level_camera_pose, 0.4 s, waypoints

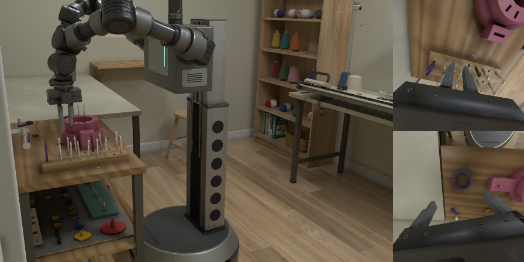R -604 311 1896, 0 100 0, 66 0 -75, 110. L -459 389 1384, 0 100 1, 88 0 48, 20. Base. Camera 531, 0 29 96, 100 -2 0
R349578724500600500566500425110 L385597596500600501588500548020 B500500500

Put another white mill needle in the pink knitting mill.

L387609588500600500589500545020
